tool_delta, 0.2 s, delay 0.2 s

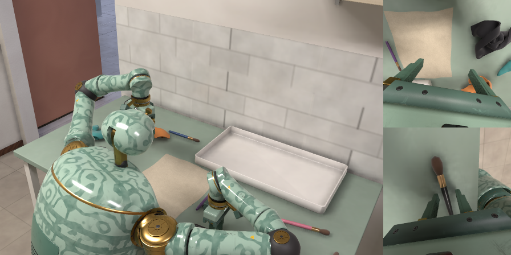R 104 947 950, -1 100 -1, -52 -1 -86, 40. L -169 764 1281, 0 100 0, -65 0 76, 110. Base. Camera 972, 1 50 87, 100 -2 0

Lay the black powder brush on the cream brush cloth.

R500500509500500500500 L500500500 B500500500
